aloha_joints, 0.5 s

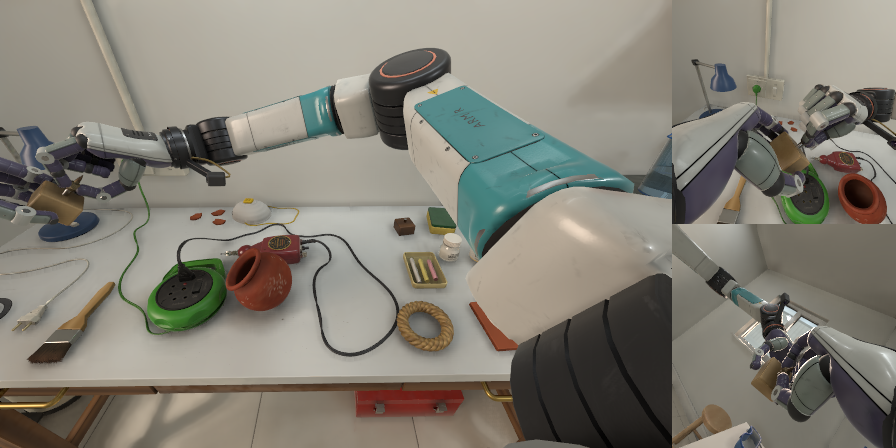R joints 114 41 -119 81 34 51 59, 621 -37 1036, 19 81 -55, -1 56 83, 0, tips 18 37 104, 21 58 104, 7 32 71, -8 28 65, -17 31 57. L joints 114 37 -103 88 -56 33 -146, 626 -18 1024, -23 -68 -70, -94 33 -2, 55, tips 16 -11 122, 21 -81 123, 4 -80 124, -12 -77 120, -27 -77 107. Torso joints 283. Camera 138 -63 1205, 57 -59 -58, -72 -70 0
[1.997, 0.642, -1.801, 1.533, -0.977, 0.573, -2.556, 0.59, 0.016, -0.011, 0.122, 0.021, -0.081, 0.123, 0.004, -0.080, 0.124, -0.012, -0.077, 0.120, -0.027, -0.077, 0.107, 1.983, 0.722, -2.082, 1.411, 0.585, 0.888, 1.031, 0.00, 0.018, 0.037, 0.104, 0.021, 0.058, 0.104, 0.007, 0.032, 0.071, -0.008, 0.028, 0.065, -0.017, 0.031, 0.057, 0.283]

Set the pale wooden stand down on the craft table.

[1.997, 0.642, -1.801, 1.534, -0.977, 0.573, -2.556, 0.77, 0.015, -0.004, 0.122, 0.021, -0.090, 0.122, 0.004, -0.091, 0.123, -0.012, -0.091, 0.120, -0.028, -0.092, 0.104, 1.984, 0.722, -2.082, 1.411, 0.585, 0.888, 1.032, 0.00, 0.018, 0.042, 0.101, 0.020, 0.051, 0.100, 0.007, 0.033, 0.070, -0.008, 0.028, 0.063, -0.016, 0.031, 0.058, 0.283]
